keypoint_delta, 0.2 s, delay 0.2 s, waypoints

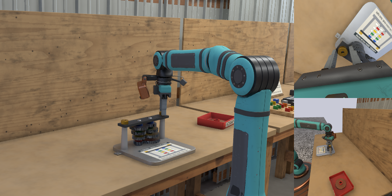R 82 386 1623, 0 100 1, 11 1 -99, 39. Camera 525, 1 20 98, 100 -3 0

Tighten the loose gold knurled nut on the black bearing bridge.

R500500501503500461496500538
